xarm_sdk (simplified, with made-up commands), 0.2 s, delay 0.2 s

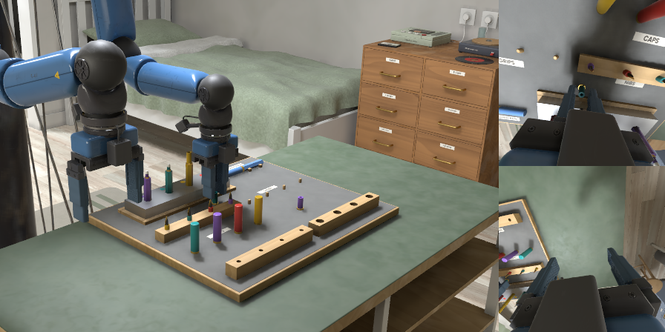R 611 -186 1015, 0 0 -100, 0 -100 0, 94. L 456 206 873, 0 0 -100, -1 -100 0, 26. Base. Camera 1453 -784 1474, -63 69 -36, 73 68 3
right.set_servo_cartesian([610.9, -186.5, 1014.7, -179.9, 0.0, 0.0])
right.set_gripper_position(850)
left.set_servo_cartesian([455.8, 206.4, 872.9, 180.0, 0.2, -0.3])
left.set_gripper_position(235)
base.move(0.0, 0.0, 0.0)

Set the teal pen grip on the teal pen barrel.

right.set_servo_cartesian([611.0, -186.4, 1014.6, -179.9, 0.0, 0.0])
left.set_servo_cartesian([455.4, 206.0, 859.1, 180.0, 0.1, -0.3])
